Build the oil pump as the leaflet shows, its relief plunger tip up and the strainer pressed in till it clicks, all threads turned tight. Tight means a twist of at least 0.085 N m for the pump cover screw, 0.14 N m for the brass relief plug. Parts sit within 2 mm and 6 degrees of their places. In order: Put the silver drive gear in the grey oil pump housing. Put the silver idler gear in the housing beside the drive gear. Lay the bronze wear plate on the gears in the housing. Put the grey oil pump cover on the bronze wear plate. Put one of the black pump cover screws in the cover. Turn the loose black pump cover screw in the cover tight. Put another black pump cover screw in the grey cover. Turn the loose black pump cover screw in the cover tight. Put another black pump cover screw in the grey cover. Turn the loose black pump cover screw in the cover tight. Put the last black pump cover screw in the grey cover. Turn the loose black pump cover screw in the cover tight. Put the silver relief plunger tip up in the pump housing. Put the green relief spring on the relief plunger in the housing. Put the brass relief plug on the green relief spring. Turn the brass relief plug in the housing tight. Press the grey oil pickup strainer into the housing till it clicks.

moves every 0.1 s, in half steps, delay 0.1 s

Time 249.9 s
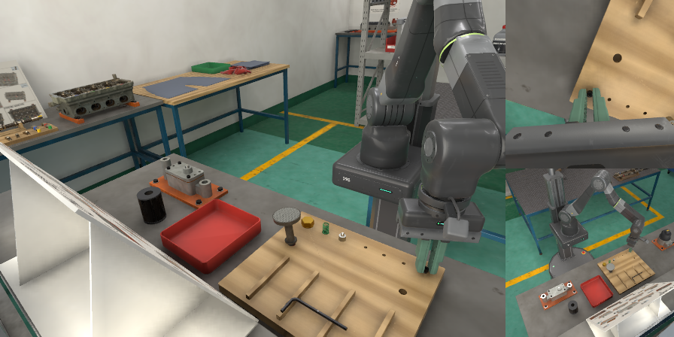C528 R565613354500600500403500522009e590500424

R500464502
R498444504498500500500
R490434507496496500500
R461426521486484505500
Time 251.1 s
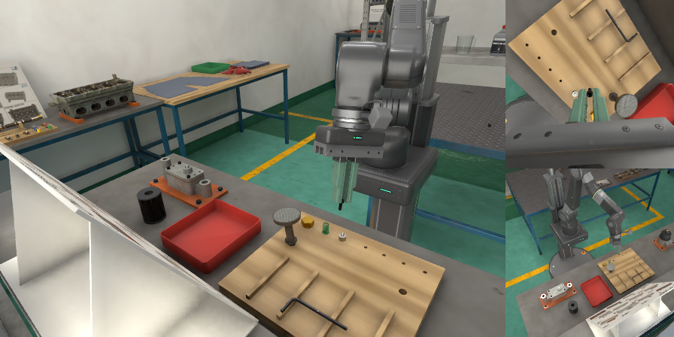C528 R526586376482594470408473470009e582482458

R399492576508464527500
R400494578514464525500
R402494580518462521500
R404496583521462516500
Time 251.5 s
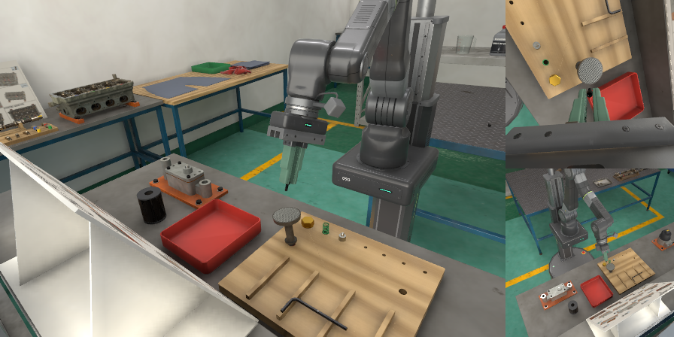C528 R507585390474592469424461448009e578482462

R406498585523464514500
R410500587527462508500
R412502589528460504500
R412504589530460498500
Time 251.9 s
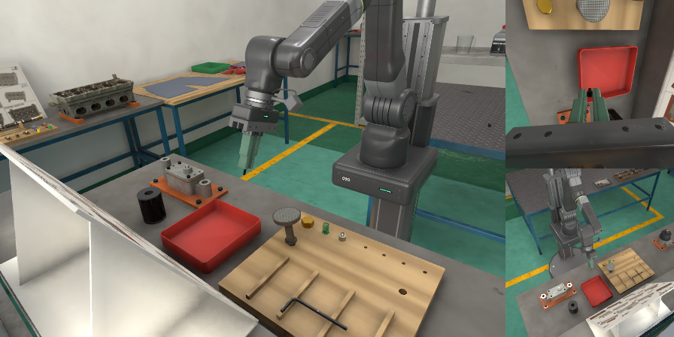C528 R483584411474594479450468419009e566484465

R417504591529460492500
R419510592527458486500
R425514592525456480500
R436522579520460478500
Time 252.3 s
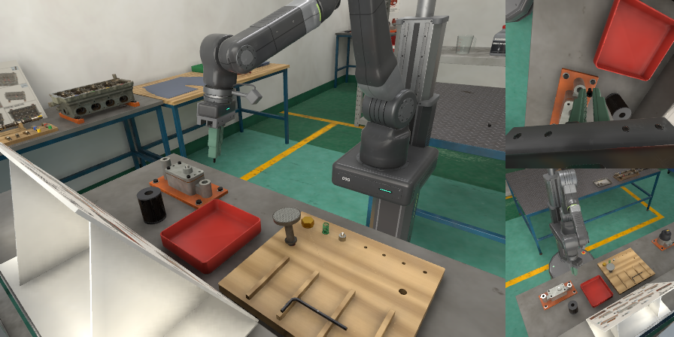C528 R465586431486599492477489403009e550491464

R453530562515468481500
R473536538509480485500
R487536519504492494500
R498530506502498498500
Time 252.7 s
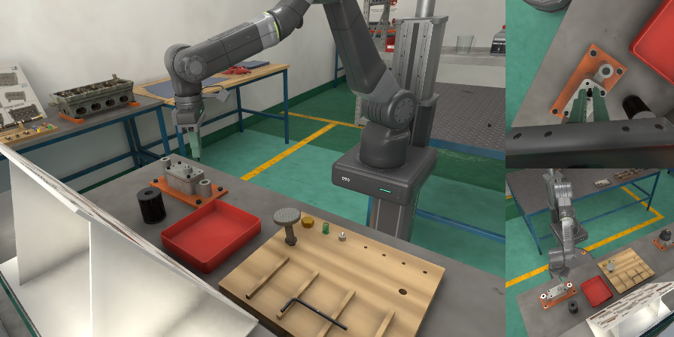C528 R455593442500600500497500400009e537499463

R502522502
R502510500
hold
hold
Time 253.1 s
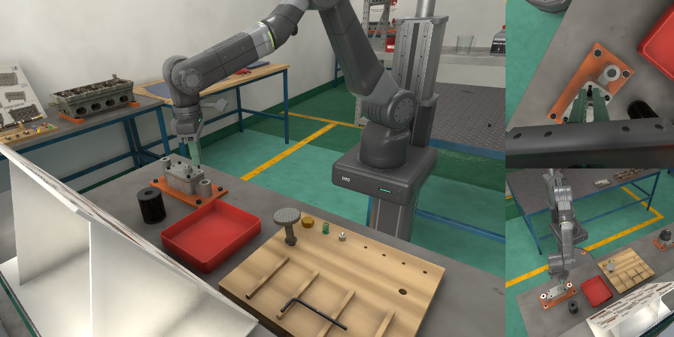C528 R455598443501600501497501400009e536500463

hold
hold
R504498500
R506498498
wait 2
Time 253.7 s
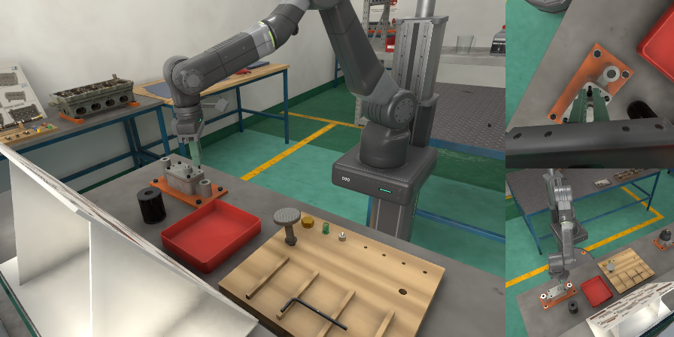C528 R455598443501600501497501400009e536500463

hold
R502500500
R502502502498498502500
R502504502
R502506502
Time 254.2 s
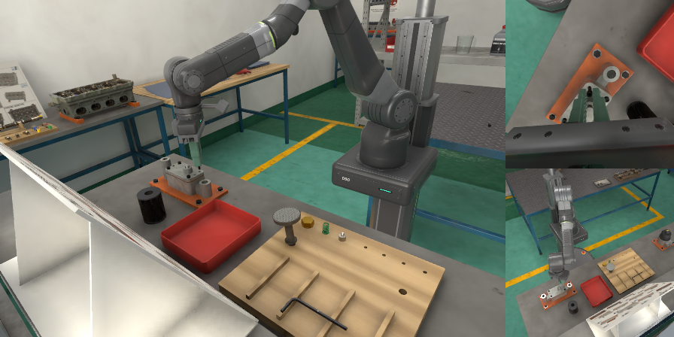C528 R455598443500600500498500400009e536499463

R502508502
R502508502
R502508500
R502508500
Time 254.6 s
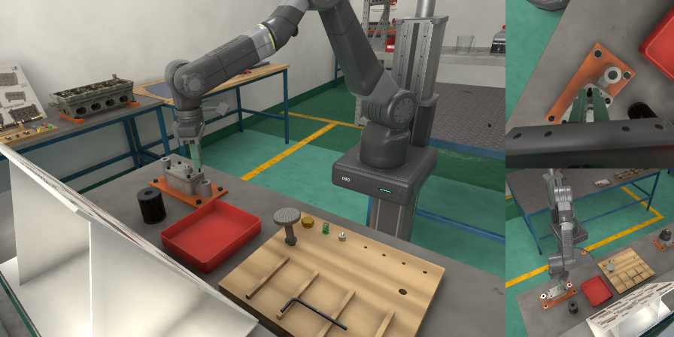C528 R455600443500600500498500400009e536500463

R502508500
R502508500
R502508500
R502506502
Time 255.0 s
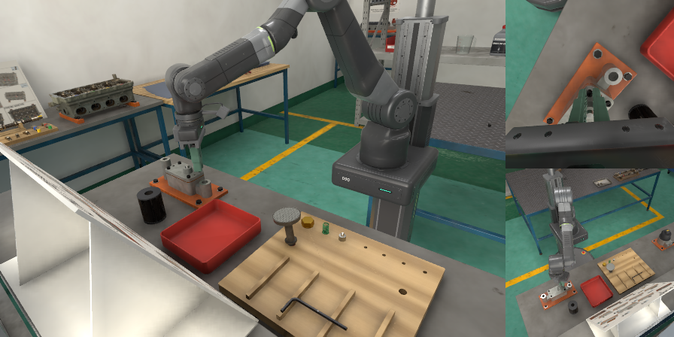C528 R455602443500600500498500400009e535501462

R502504502
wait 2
R502504502500546500500
R502504502500594500500
R502504502500612500500
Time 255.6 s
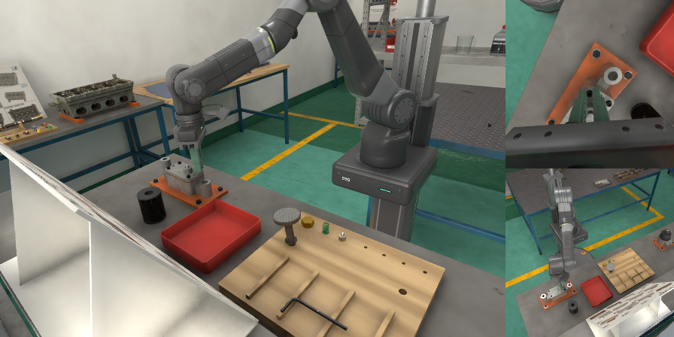C528 R455602443500600500485500401009e535501462

R502504502502616500500
R502504502502616500500
R502504502502614502500
R502504500502614502500
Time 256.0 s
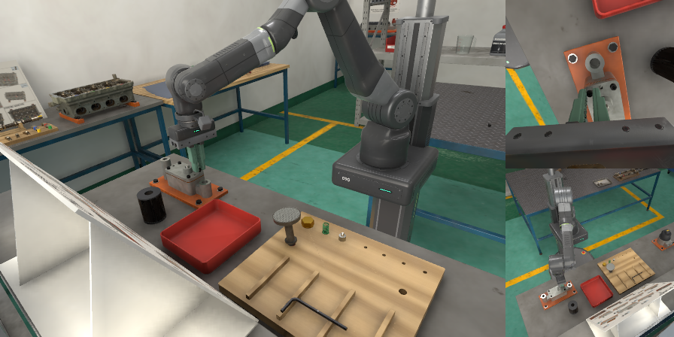C528 R455603443500600500410500456009e535501462

R502504500500616500500
R500504500500616500500
R500504500500614500500
R500504500500614500500
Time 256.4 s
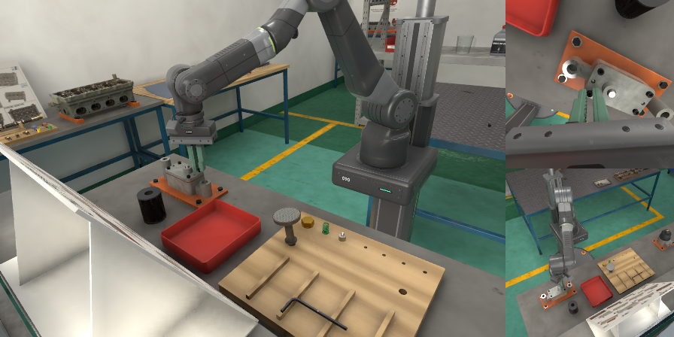C528 R455603443500600501408500540009e535501462

R500504500500616502500
R500504500502616502500
R500504502502614500500
R500504502500614500500
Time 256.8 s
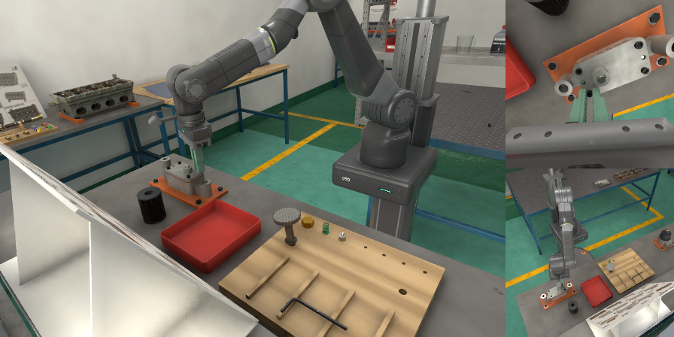C528 R456603443500600501461499592009e535501462

R498504502500616502500
R498504502502616502500
R498504502502614500500
R500504502500614502500
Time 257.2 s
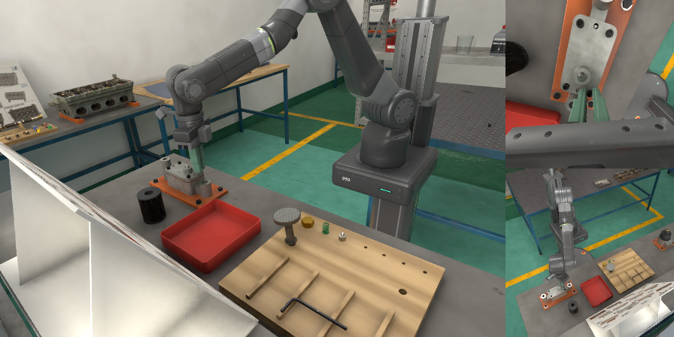C528 R456603443501600500553499585009e534501462

R500504502500616502500
R500504504502616500500
R500504504502616500500
R500504504502614502500
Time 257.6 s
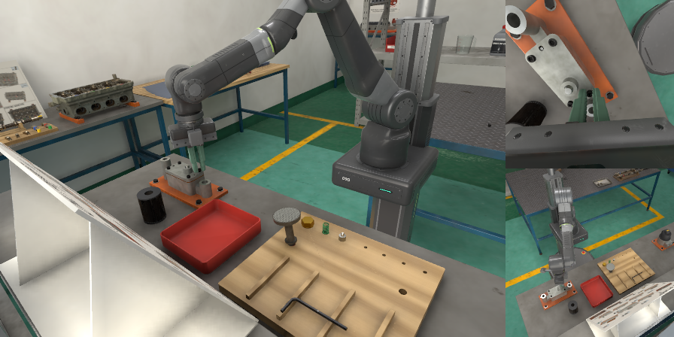C528 R455603442501600499599499514009e534501462

R500504504502614502500
R500504504502616500500
R502504504502608500510
R502504504502566500504
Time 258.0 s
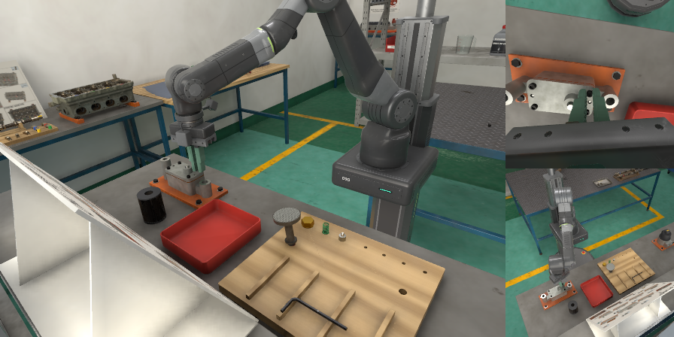C528 R455603442501600499582499443009e534501462

R502504504500524500500
hold
hold
hold
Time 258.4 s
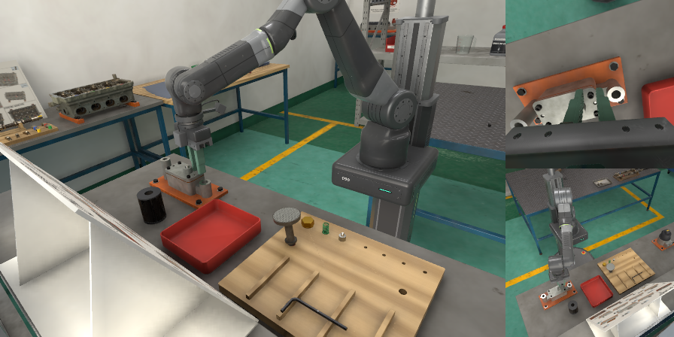C528 R455604443501600499561499421019e534501462

R502498500500492502500
R502498500500450502500
R502498500500406500500
R502498500500386500500
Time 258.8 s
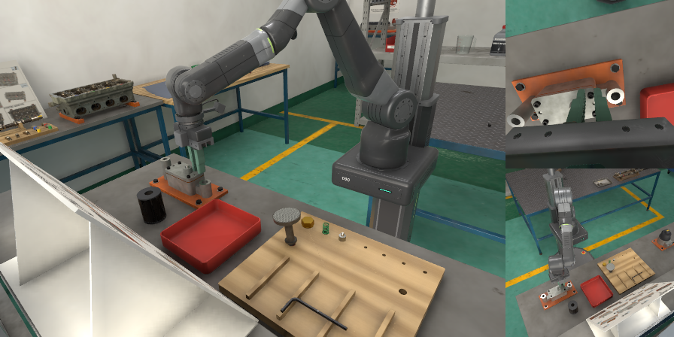C528 R455604443500600499580499440013e534501462

R502498500500382500500
R504498502500382500500
R504498500498382500500
R502498500498382500500
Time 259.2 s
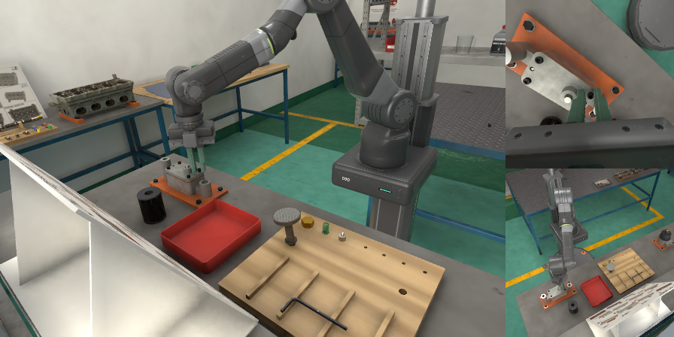C528 R455604443500600500599500513013e534501462

R502498502500382500500
R502498502500382500500
R504498500500382500500
R502498500500382500500
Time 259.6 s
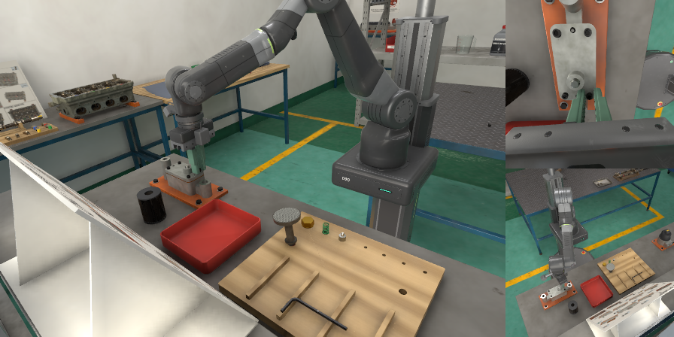C528 R455604443500600500542500591013e534501462

R502498500500382500500
R502500500500382500500
R502498500500382500500
R502498500500382500500
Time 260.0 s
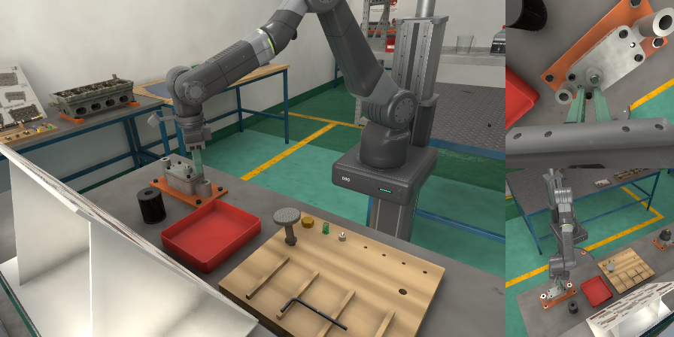C528 R455604443500600501455499589013e534501462

R502498500500382500500
R504498502500382500500
R502498496498382500500
R502498496500382500500
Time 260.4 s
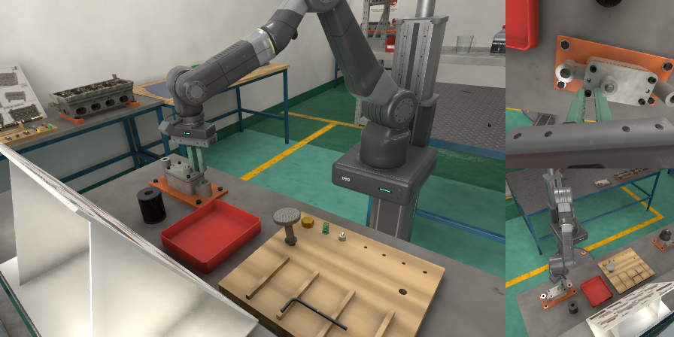C528 R455604443499600501402499521013e535501462

R502498500500382500500
R502498502498380500500
R502498502498382500500
R502498502500382500500
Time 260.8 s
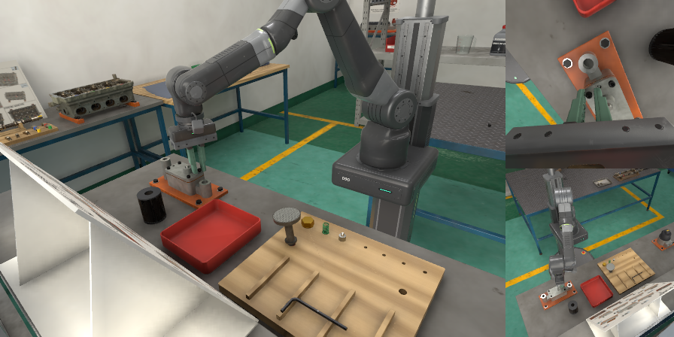C528 R455604443500600500423499437013e535501462

R504498500500382500500
R504498500500382500500
R502498500498390500487
R502498500498432500500
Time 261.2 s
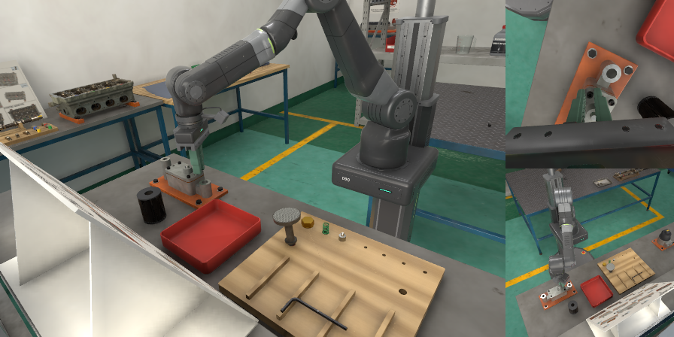C528 R455604443500600500500500400013e534501462

R502498500500476500500
hold
R502498502
hold
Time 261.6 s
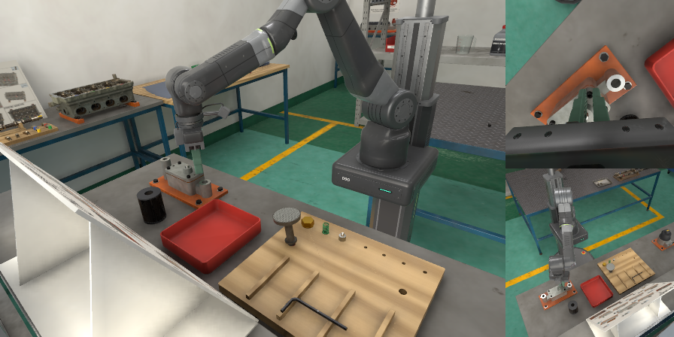C528 R455604443500600499521499402008e534501462

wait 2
R502498502500550500500
R502498502500600502500
R502498502502616502500
R502496502502618500500
